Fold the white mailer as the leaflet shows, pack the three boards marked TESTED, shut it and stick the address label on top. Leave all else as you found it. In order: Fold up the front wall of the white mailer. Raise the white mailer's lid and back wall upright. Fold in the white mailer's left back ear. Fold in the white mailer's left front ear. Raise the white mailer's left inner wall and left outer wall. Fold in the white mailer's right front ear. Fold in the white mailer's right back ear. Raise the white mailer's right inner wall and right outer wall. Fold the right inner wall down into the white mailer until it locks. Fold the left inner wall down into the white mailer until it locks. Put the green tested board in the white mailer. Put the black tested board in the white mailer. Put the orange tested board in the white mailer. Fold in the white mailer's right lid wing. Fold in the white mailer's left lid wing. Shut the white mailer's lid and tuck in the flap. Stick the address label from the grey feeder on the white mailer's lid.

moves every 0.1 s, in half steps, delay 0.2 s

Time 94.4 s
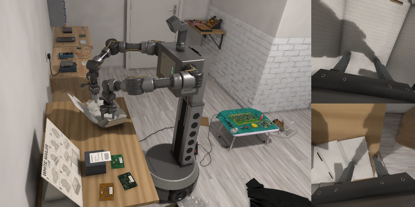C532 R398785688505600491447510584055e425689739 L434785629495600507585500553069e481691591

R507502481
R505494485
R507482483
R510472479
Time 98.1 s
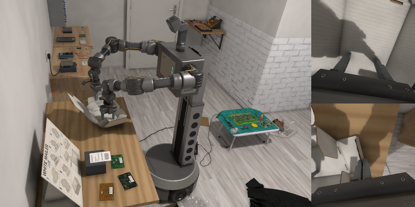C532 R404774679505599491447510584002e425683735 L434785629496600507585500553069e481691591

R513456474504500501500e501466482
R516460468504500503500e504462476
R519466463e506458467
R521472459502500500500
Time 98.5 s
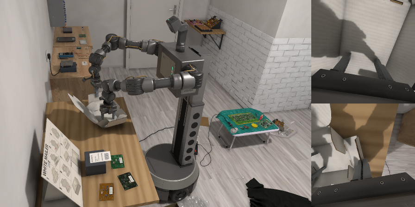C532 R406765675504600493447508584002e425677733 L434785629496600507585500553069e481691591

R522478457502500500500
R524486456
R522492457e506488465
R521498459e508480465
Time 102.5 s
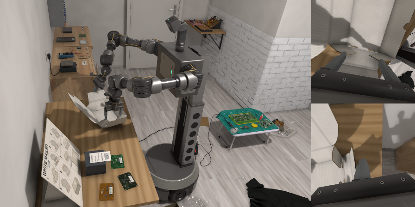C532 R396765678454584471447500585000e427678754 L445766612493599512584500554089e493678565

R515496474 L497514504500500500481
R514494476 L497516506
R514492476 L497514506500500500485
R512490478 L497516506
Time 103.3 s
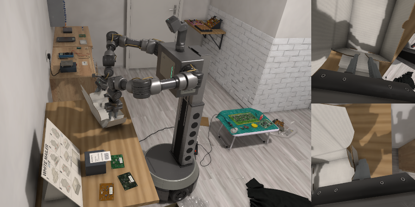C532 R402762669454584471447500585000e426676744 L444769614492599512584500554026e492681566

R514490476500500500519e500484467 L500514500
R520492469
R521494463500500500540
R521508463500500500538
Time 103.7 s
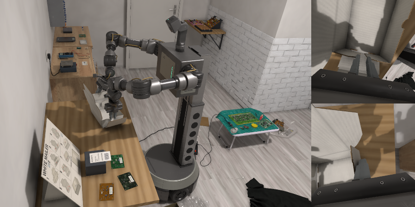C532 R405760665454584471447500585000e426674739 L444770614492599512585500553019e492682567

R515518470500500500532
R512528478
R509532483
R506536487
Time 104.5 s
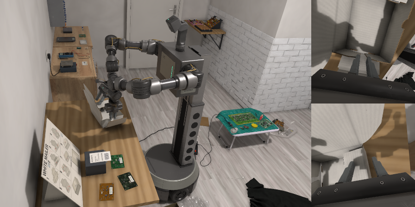C532 R410767656454584471447500585052e425678728 L444770614492599512585500553018e491682567

R495534507502500500486 L502512500
R494532509
R497532506500498498490 L500512498
R495530507500500498490
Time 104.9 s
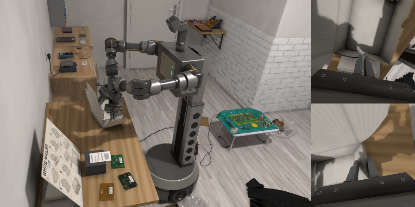C532 R410773656453583471447500585020e425684727 L444771614492599512585501553005e492682567

R495530505500500498492
R497530504
R497532504503500496497
R497536504
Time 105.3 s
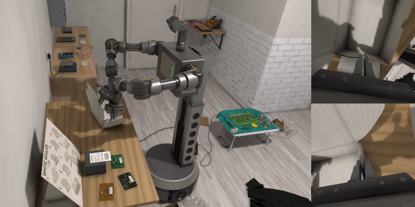C532 R409775657453583470447500585010e425686729 L444771614491599512585501553006e492683567

R497542504e501518494
R497548504 L500512500
R497550504503500494497
R497552504503500494504
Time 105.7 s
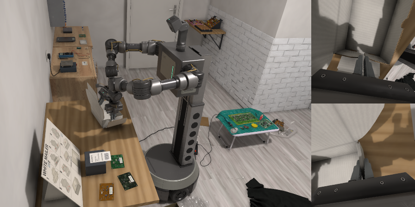C532 R409776657452582470447500585009e425686729 L444771614491599512585501553006e492683567

R497556504
R497560504
R497556504
hold
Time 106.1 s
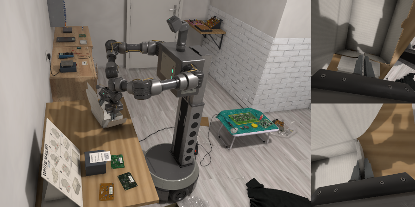C532 R409779657451582470447500585009e425688729 L444771614491599512585502553006e492683567

hold
hold
hold
hold
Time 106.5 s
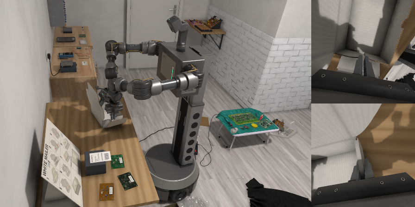C532 R410781657454584471447500585010e425689728 L445771614491599512585501553006e492683567

hold
hold
hold
hold
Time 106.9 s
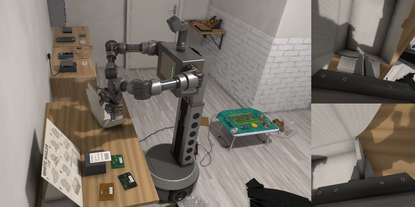C532 R410781657454584471447500585009e425689728 L445771614491599512585501553005e492683567

hold
hold
R495538503 L500464498496508497514
R495532503 L505420493492516499500
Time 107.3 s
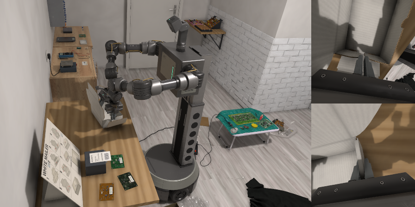C532 R410781657454584471447500585009e425689728 L445771614491599512585501553005e492683567

R495526503 L513400486481534503500e507394507
R495522503 L523414476473550503500e509386516
R495520503 L526436466469558505500e514402515
L526458456469560505500
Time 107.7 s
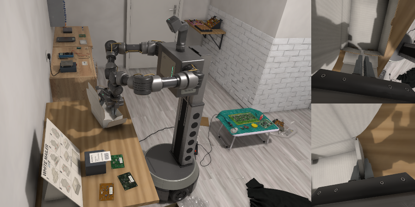C532 R410781657454584471447500585009e425689729 L447759613491599507590505543006e492672567

L524480447469560505493
L520494443468560507489
L519504440468560507500
L517506440468560507500
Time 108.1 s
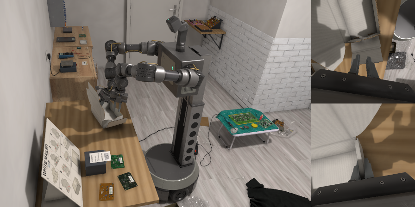C532 R410781657454584471447500585009e425689729 L453748604486598489599514500015e496656568

L516510442469560505500
L511516447469558505493e513498482
L504534456470558507500e507514483
L495552469472554507500
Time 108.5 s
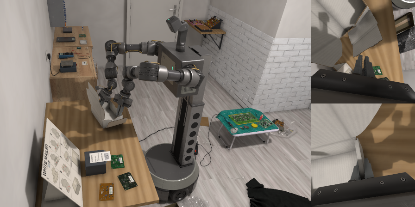C532 R410781657454584471447500585009e425689729 L457749593474594476589514456007e500654564

L489568482475548506500
L481572495479540504500
L473552517485528503500
L465528536491516503500
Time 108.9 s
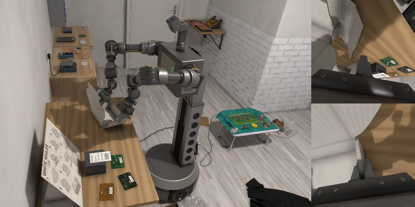C532 R410781657454584471447500585009e425689729 L457758586459587471565505424000e499660561

L460504552496508499500
L460494556
L462486552500500500500
L467484549500500500510e477482549
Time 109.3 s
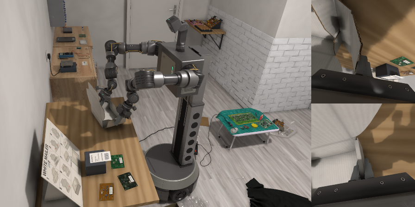C532 R410781657454584471447500585009e425689729 L451765591454584471553500415000e493667567

L467482547500500500508
L467482547500500500533
L468492545
L470504541500500500540
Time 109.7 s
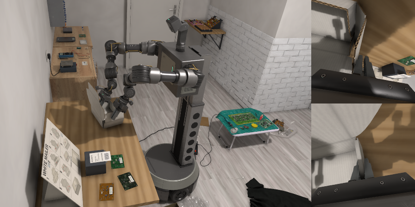C532 R410781657454584471447500585009e425689729 L445761602454584471553500415010e488664577

L474518534500500500540
L481530525502500500533
L487538516502500500500
L490544510
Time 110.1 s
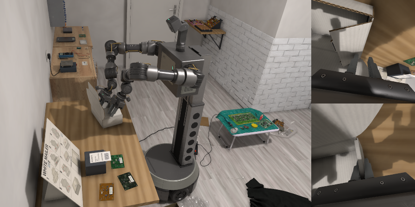C532 R410781657454584471447501585009e425689729 L440761610454584470553499415035e485665585

L491546506500500500492
L493546503500500498476
L498544498
L501540494500500500482
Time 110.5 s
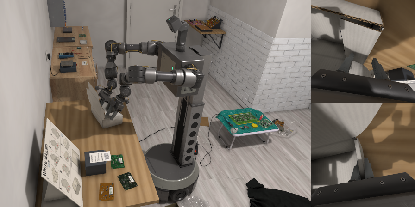C532 R410781657454584471447500585009e425689729 L438768613453584471554500416052e483672588

L502534490e498520500
L501530496500500498490
L501528494
L501528494502500498492
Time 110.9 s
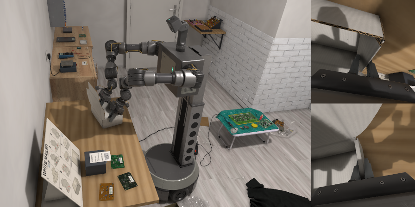C532 R410781657454584471447500585009e425689729 L438774612453583471554501416020e482677588

L501530496
L499532496501500496495
L498534498501500496500
L498540498
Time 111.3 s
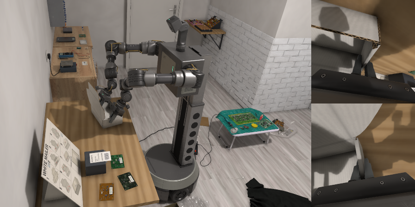C532 R410781657454584471447500585009e425689729 L439776611452583471553501416010e482678587

L498546498
L498552498
L498556498503500494504
L498558498
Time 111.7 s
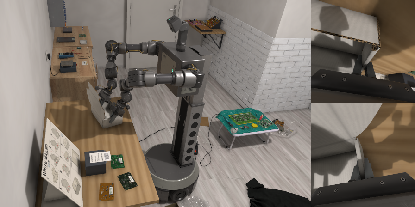C532 R410781657454584471447500585009e425689728 L439777611452582470553500415009e482679588

L498558498
L500556498e504544487
L498552498
hold
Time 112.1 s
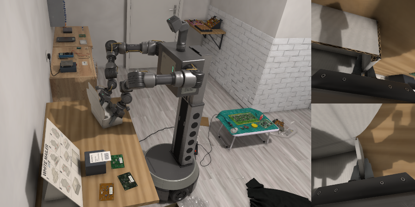C532 R410781657454584471447500585009e425689728 L439780611452582470553500415009e482681588

hold
hold
hold
hold
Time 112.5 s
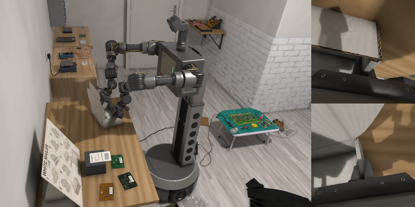C532 R410781657454584471447500585009e425689728 L439781611455584471553500416009e482683586

hold
hold
R496518501500500502510 L497534495500500502510
R496518501500500502507 L497528495500500502515
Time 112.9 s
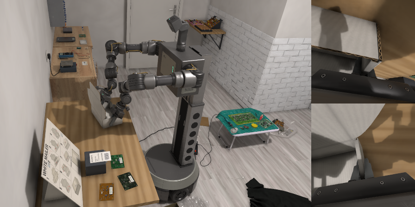C532 R410781657454584471447500585009e425689728 L439781611455584471554500416009e482683586

R496516501 L497520495
R494512501 L497512495500500502518
R494510501497500504505 L497492495500500502500
R494508501497500506511 L500474500501500496500
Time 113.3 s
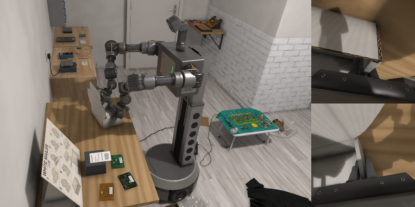C532 R410781657455585472447500585016e425689728 L440782611456585472553500415024e483683585

R494506501 L507452505506500487500
R494504501497500504506 L518438511514500478500
R498498502500500500500 L528436515519500471500
R500490502502500498500 L536442516522498467505
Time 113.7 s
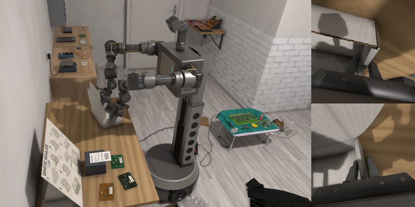C532 R410781657455585472447500585027e425688728 L440777612460588475553500415029e483678584

R504476501505498493500 L547450500522486469500
R508464501508498489500 L559456474521472475515e534464445
R511458504509500485500 L572468436517452485500
R515458505511500484500 L582478405514434492511
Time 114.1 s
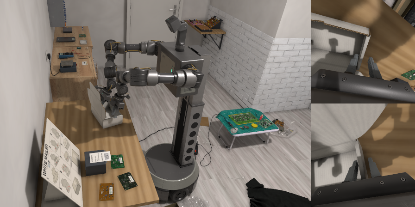C532 R410779658457586473447500585031e425686728 L447765614480597487556501417034e487669577

R517462509511500482500 L587486387511424496500
R520468512514500480500 L585488385509424497510e586476404
R522470514512500480500 L583486389509426495500e595470411
R522470516511500482500 L582484393509424495511e605478413
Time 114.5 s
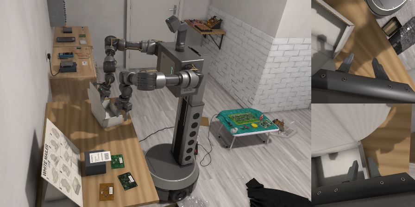C532 R413770659468592479446500584031e426678727 L463759597491599491585503448055e500665558

R521466518511500482500 L584486393509424495500
R520454512511500484500 L582486391509426495510
R513440506508500489500 L585486389509426495500
R506434503e510448500 L577486398509430497500
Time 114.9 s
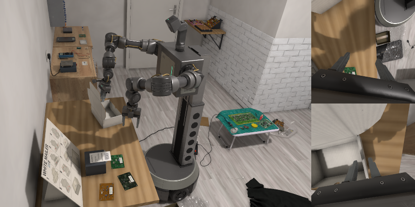C532 R417764662480597487446500584031e426672726 L480756575497600495600503499077e521661540

R500454502 L550490436504454499500
R500482502 L521496475502482498500
hold
hold
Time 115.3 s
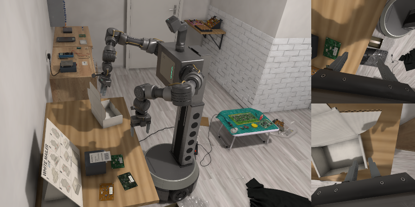C532 R419752663485598490446500584031e428663727 L495753555499600500590500543087e545664528

L498502502498500500500
hold
hold
hold
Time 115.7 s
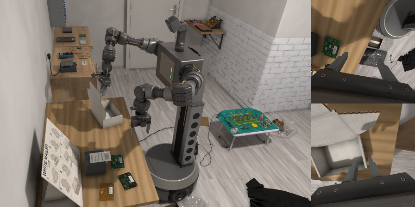C532 R418752663485598490446500584031e428663726 L494753555500600500590500544087e545664528

hold
hold
R502502502 L498500502
L498500502
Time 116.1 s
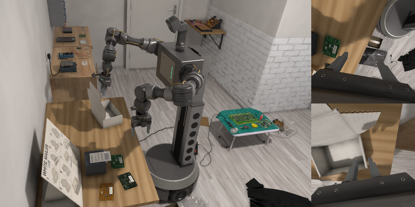C532 R419752663485598490446500584031e428663726 L495753555500600500590500544087e545664528

hold
hold
hold
B501500496
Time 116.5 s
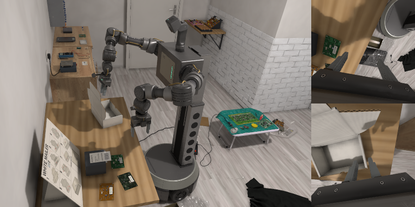C532 R419752663485598490446500584031e428663727 L494753555500600500590500544087e544664528

B505500483
R500500502 B511500464
R495502503500502498500 L493500503 B516499447
B518499439
R495504505 L493500505 B517499443
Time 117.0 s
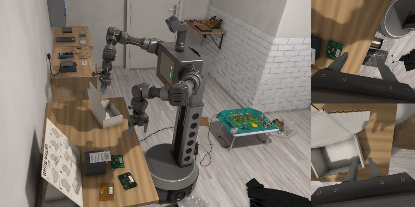C532 R417752669484598491450500587031e428663732 L488753557500600500592500540087e536664528

B515499454
B509500471
R505496495
R503498494 L507500495
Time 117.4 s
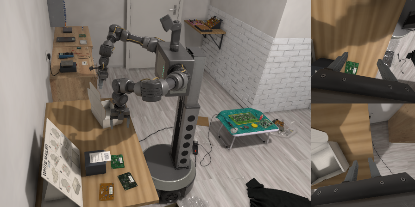C532 R409753691484599494466500594031e431663751 L460753570500600500597500525087e504664533

hold
hold
hold
R493502493484500499494 L500506480
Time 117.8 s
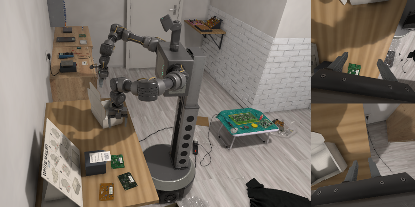C532 R409752693484598494467500594031e432663752 L459753571500600500597500523087e501664533

R489502484470502499490 L506512456
R485500479462502499500 L509516441
R485498479459502501494 L506516442
R485500479459502501500 L506516444
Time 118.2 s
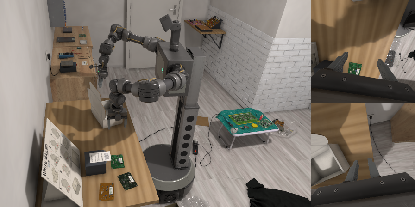C532 R407753691484598485468510594021e432666758 L459755567500600500597500523087e503665532

R483500481460502499495 L506518444
R483498481460502499500 L506516444
R483496481460502499500 L506516444
R485496481462502499500 L506516444e520506491
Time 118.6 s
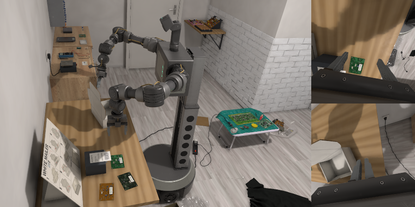C532 R404753687484590459469535588010e434674772 L460758555500600500597500523087e510668528

R485496481462502499490 L504516444
R485496481459502501500 L504516444
R484498485461502501500 L505516448
R490496490476502500500 L504510466
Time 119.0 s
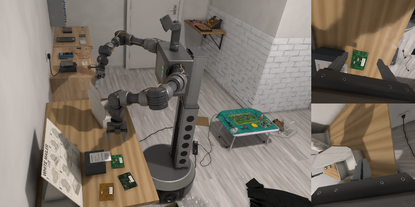C532 R401752683484576437471558576000e438685782 L461761543500600500597500523087e514670526

R497498495490500500500
hold
hold
hold
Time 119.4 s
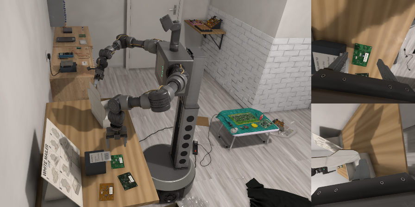C532 R399751681483563424471570565000e441692787 L462763536500600500597500523087e517672524

hold
hold
R502498498 L502498500
hold
hold
